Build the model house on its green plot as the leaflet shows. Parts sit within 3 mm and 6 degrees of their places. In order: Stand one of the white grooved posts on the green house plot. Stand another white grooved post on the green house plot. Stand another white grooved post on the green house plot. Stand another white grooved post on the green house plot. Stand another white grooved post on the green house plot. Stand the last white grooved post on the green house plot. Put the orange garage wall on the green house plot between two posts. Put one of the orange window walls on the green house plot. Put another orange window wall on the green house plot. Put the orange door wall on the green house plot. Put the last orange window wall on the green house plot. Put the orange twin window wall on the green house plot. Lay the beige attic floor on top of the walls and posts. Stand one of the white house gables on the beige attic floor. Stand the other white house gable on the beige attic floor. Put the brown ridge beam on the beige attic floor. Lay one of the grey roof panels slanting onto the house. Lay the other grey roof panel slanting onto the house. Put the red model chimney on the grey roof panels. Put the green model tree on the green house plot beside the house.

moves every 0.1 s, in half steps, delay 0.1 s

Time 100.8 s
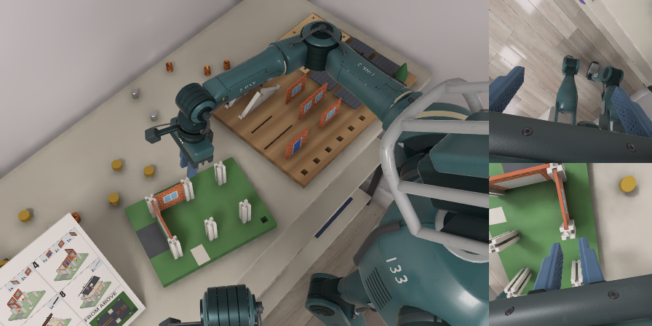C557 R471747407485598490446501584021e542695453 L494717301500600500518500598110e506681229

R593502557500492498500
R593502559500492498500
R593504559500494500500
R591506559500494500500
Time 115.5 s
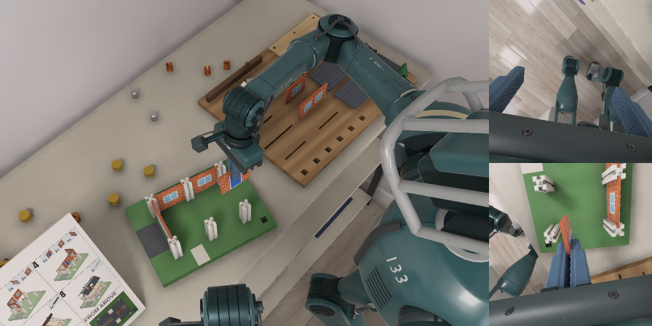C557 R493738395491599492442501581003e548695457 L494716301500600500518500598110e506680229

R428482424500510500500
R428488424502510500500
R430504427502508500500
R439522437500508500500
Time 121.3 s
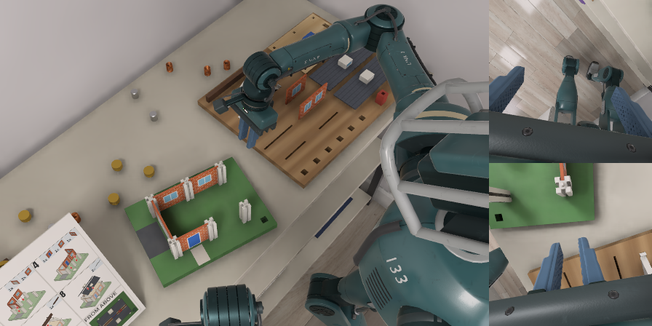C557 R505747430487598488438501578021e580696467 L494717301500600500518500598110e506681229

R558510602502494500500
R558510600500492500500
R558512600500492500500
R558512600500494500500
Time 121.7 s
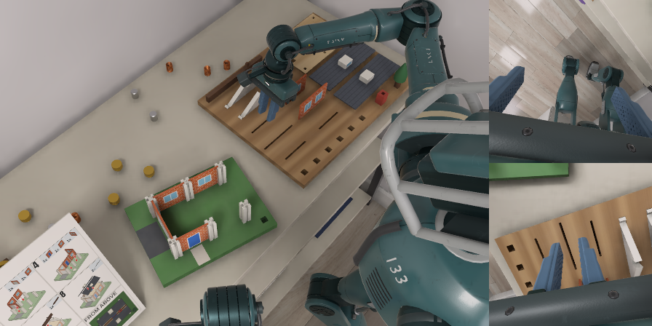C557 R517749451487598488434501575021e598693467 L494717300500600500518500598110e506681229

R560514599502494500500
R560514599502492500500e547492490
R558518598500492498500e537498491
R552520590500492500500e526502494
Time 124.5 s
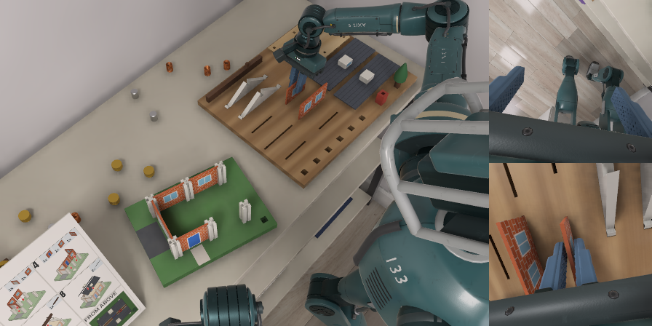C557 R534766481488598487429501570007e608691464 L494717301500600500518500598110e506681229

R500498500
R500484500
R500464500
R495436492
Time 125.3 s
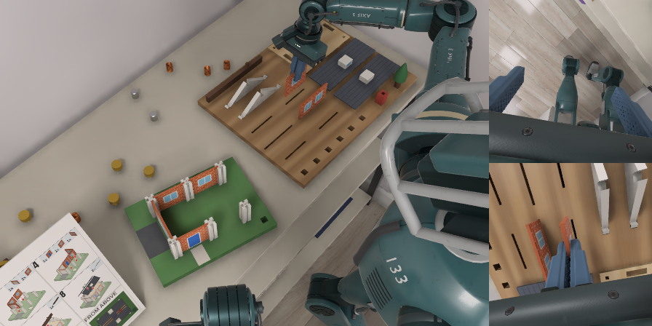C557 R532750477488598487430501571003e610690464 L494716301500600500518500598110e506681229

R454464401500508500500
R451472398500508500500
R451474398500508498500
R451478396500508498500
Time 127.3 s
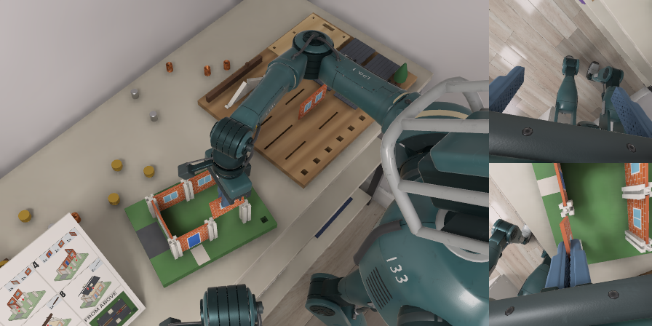C557 R490741382492599494450501587003e535698447 L494717301500600500518500598110e506680229

hold
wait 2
R502500502
hold
hold
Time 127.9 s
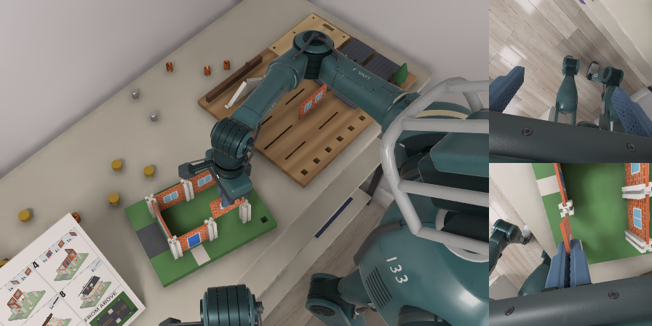C557 R490742382492599494450501587003e535698447 L494717300500600500518500598110e506680229

hold
R498502500
R496506498
R498508498
R500506500
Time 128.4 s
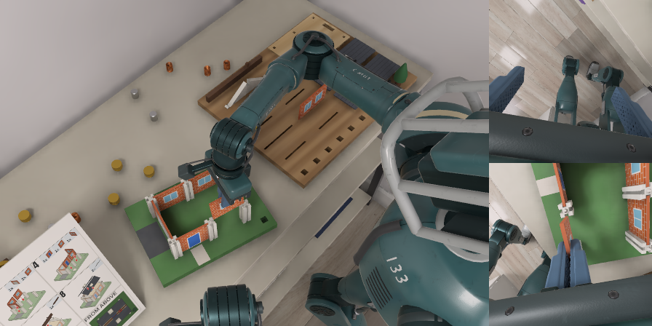C557 R490742382492599494450501587003e535698447 L494717301500600500518500598110e506680229

R500506500
R500508500
R498508498
R496506498
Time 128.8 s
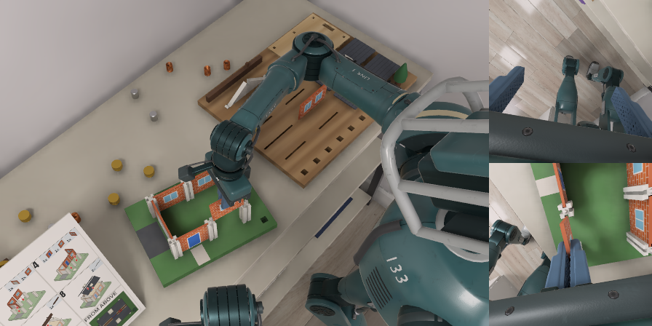C557 R490744382492599494450501587003e535699447 L494717300500600500518500598110e506680229

R498506498
R500508500500500502500
R504510504497500506500
R506510505495500510500
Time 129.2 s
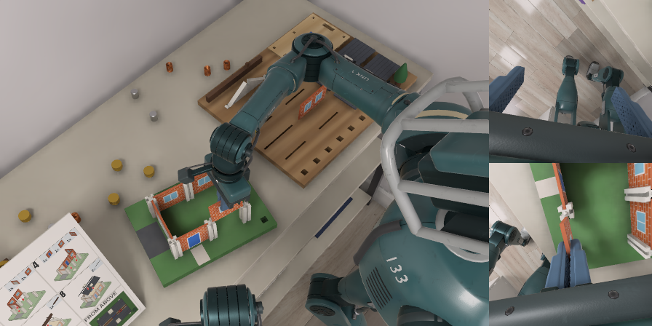C557 R490746382490599493450501587003e536700448 L494717300500600500518500598110e506680229

R504506504495500508500
hold
hold
R500510500
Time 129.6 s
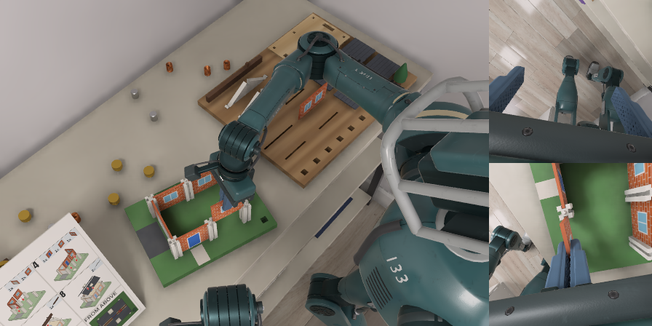C557 R490746383486599491450501587003e538701450 L494717300500600500518500598110e506680229

R500524500
R500540500
R500548500500500502500
R502552500
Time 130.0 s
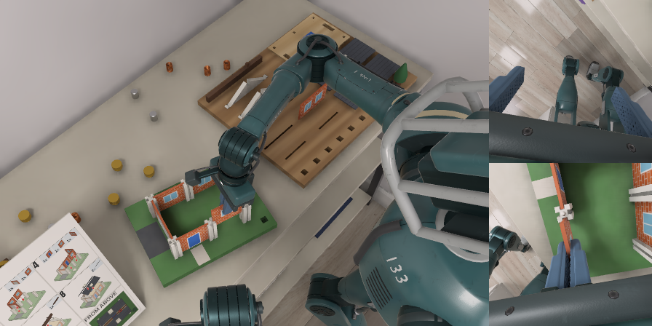C557 R490752383486599491450501587003e539703450 L494717300500600500518500598110e506680229

R502550500
R500540500
R500526500
R500512500
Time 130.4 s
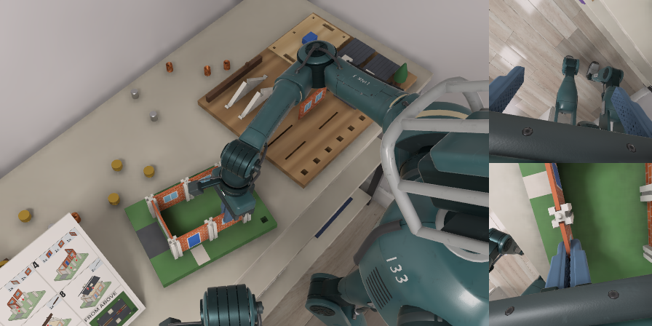C557 R490762382486599491450501587003e540707450 L494717301500600500518500598110e506680229

R500504500500500500515
hold
hold
hold
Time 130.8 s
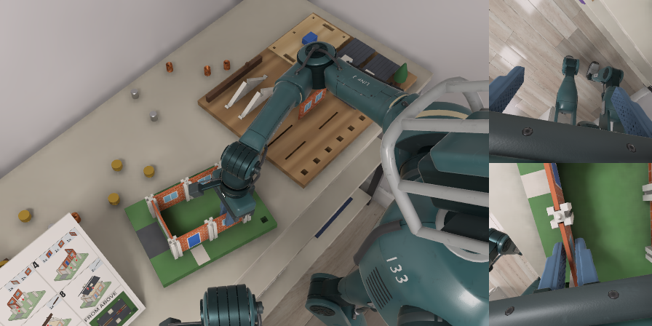C557 R490763382486599491450501587018e540708450 L494717301500600500518500598110e506680229

R500498500
R500484500
R500464502
R507436513
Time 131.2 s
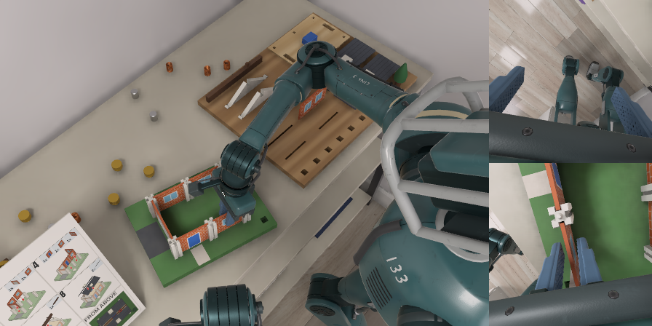C557 R490760382486599491450501587018e540708450 L494717301500600500518500598110e506680229

R518420529500498500503e520458522
R535436557500494500500e554460544
R549466580500492500500
R558490594500490498500
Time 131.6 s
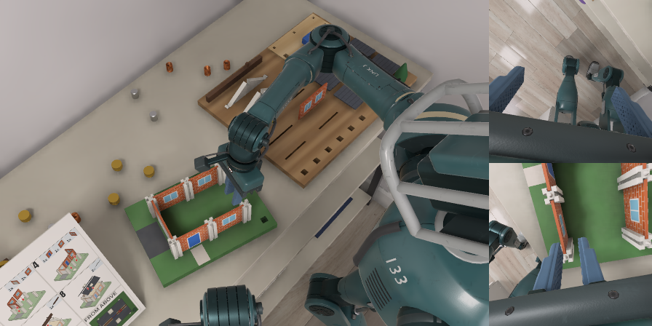C557 R495747391485598491448500585021e545701455 L494717300500600500518500598110e506681229

R560502597500490498500
R560510597500492500500
R560510597500492500500
R560510597500492500500
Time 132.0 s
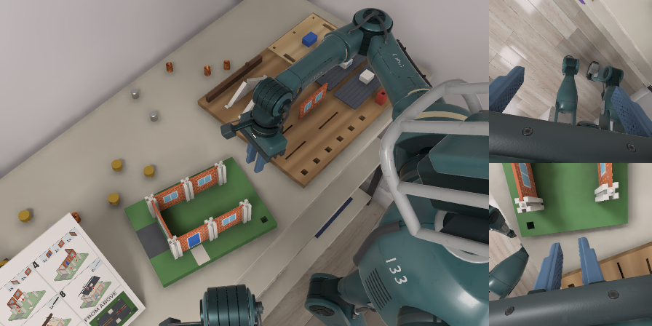C557 R508748411486598489443501582021e569698465 L494717301500600500518500598110e506681229

R560510597500492500500
R560510597502490500500
R560510597502490500500
R560510597500492498500
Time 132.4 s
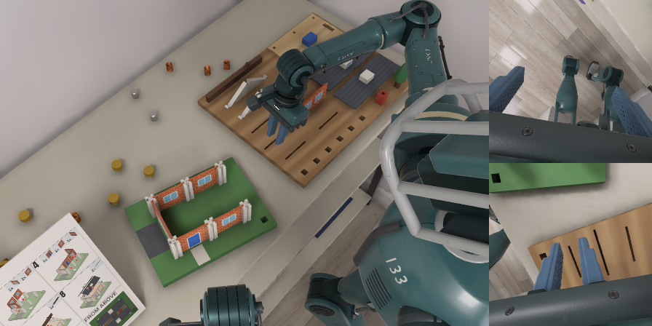C557 R520750431487598489437500578021e594694467 L494717301500600500518500598110e506681229

R560510597500492498500
R560510597502490500500
R560512597502490500500e564488479
R560514595500492500500 Le498502502
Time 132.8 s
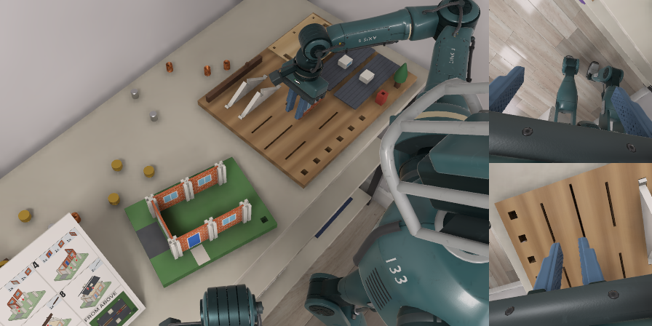C557 R533752452488598488432501574021e612689463 L494717300500600500518500598110e506681229

R555516588500492500500e537494483
R541520563
R523518538502496500500
R511514517
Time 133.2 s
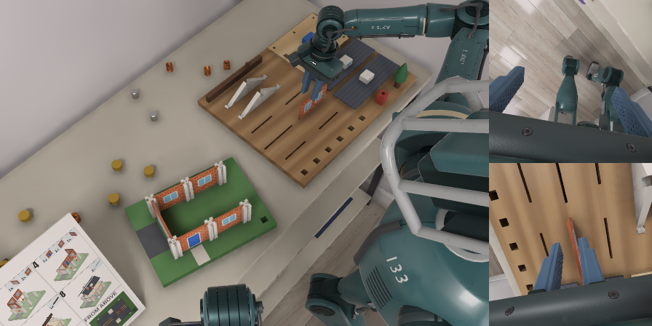C557 R542755467488598487429501571021e621688460 L494716301500600500518500598110e506681229

hold
hold
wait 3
R498500498
hold
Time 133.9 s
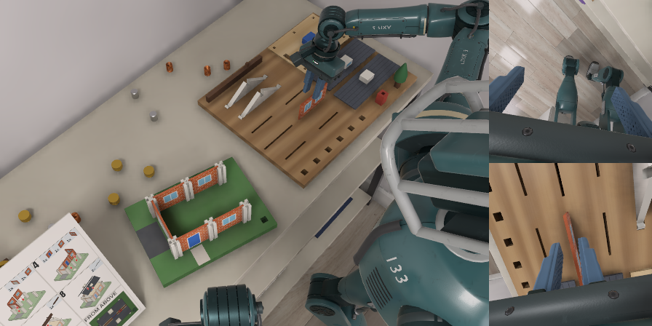C557 R543756469488598487429501570021e621688459 L494717300500600500518500598110e506681229

hold
hold
R498514500
R498528500
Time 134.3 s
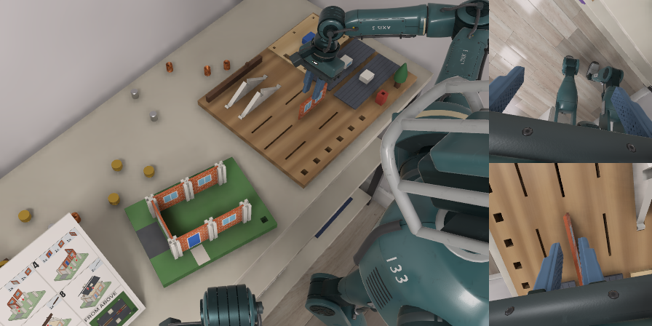C557 R543757469488598487429500570021e621688459 L494717300500600500518500598110e506681229

R500542500
R502546500
R500534500
R500518500
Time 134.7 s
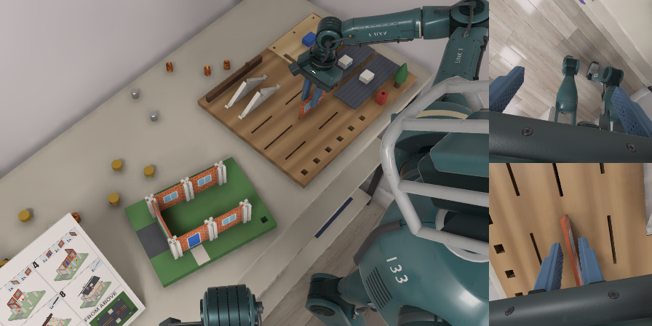C557 R543765468488598487429501570021e619688460 L494717301500600500518500598110e506681229

hold
hold
hold
R500498500500498500479
hold
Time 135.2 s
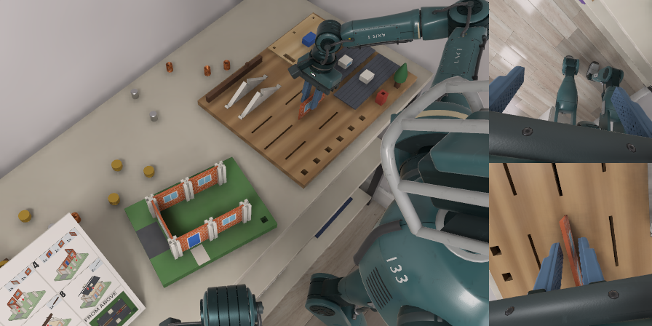C557 R543766468488598487429501570021e618688461 L494717300500600500518500598110e506681229

R498500500500500500500
hold
hold
hold
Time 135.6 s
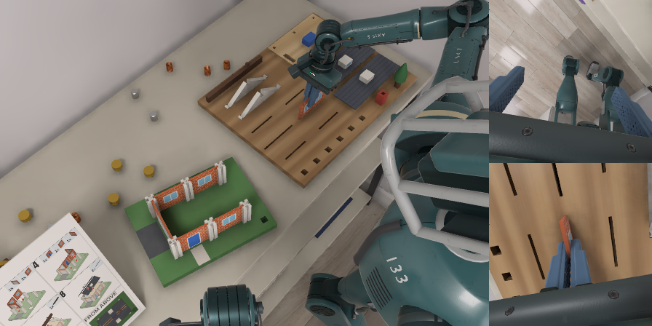C557 R543766468488598487428501570003e618688461 L494717300500600500518500598110e506681229

R500492500
R500478500
R496462494500496500500
R488448481500488500500
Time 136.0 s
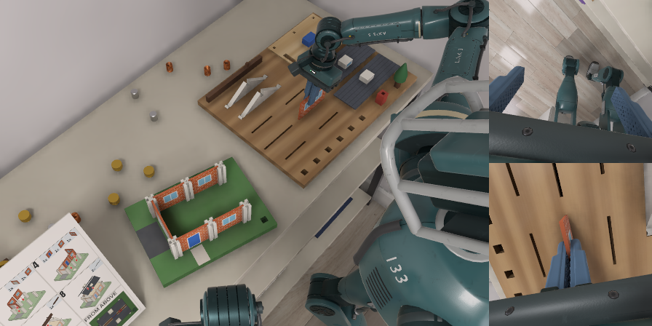C557 R543763468488598487428501570003e619688460 L494717301500600500518500598110e506681229

R475446462500480500500
R461456445502472500500
R452468432502464498500
R452472428500462498500
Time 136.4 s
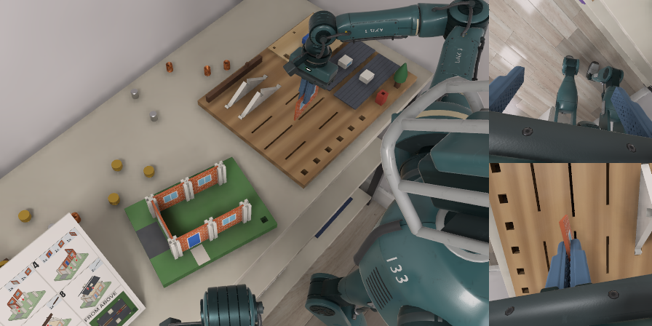C557 R537753460490599486418500557003e617688461 L494717300500600500518500598110e506681229

R452474426500464500500
R450476426500464500500
R450476426500462500500
R450476426500462500500
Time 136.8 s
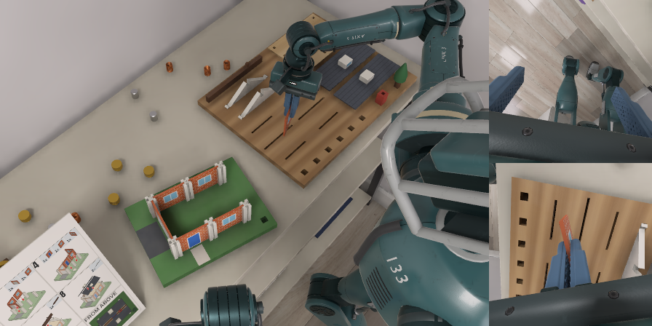C557 R527748444495599485405500532003e605691465 L494717300500600500518500598110e506681229

R452476426500464500500
R452476426500464500500
R450476428500464500500
R450476428502464500500
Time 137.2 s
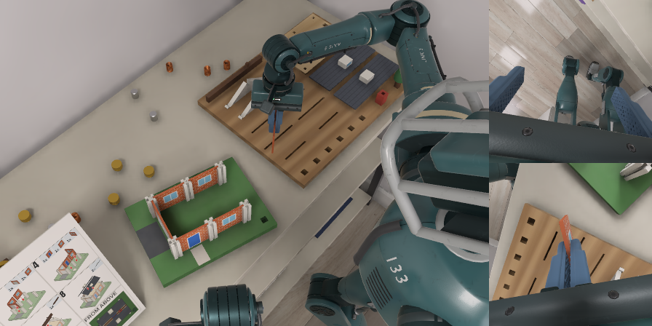C557 R516742427500599485400501503003e583695467 L494717301500600500518500598110e506681229

R452478426502464500500e403506488
R452476426500464500500e404496482
R452478428500464500500e408498475
R452480428500462502500e409500469
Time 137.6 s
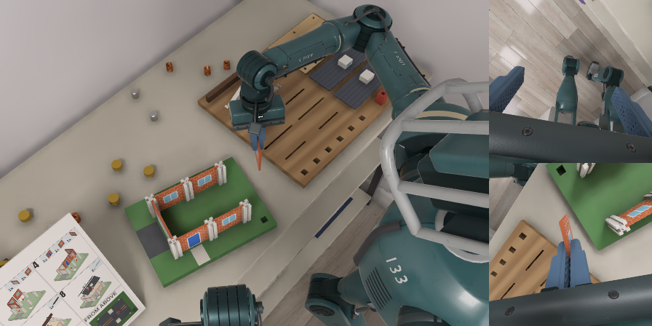C557 R507738414504599486402501479003e567696465 L494717300500600500518500598110e506681229

R454492432500464502500
R457508437502466500500
R468522450502472500500
R482530471500482500500
